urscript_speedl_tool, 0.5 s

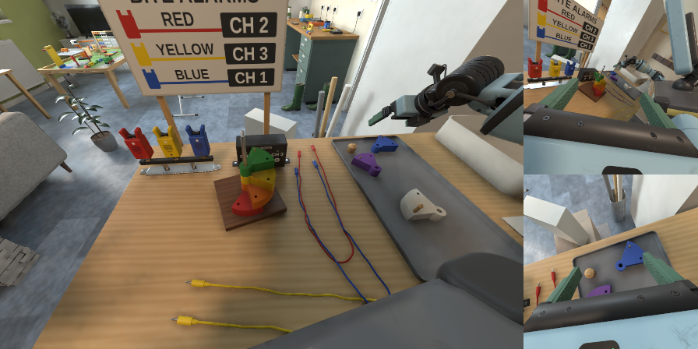R 413 286 509, 0 78 63, 100 1 -1, 110. L -358 92 5, 73 7 68, 67 -23 -70, 110. Base. Head -15 46. Camera 420, 0 72 69, 100 0 0

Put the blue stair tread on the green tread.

speedl(in_tool([-0.035, 0.083, 0.074, 0.10, 0.01, -0.13]), a=5) # right
rq_move(0) # right
speedl(in_tool([0.000, 0.000, 0.000, 0.00, 0.00, 0.00]), a=5) # left
rq_move(0) # left
set_base([0.001, 0.000, 0.000])
set_head([0.00, 0.00])
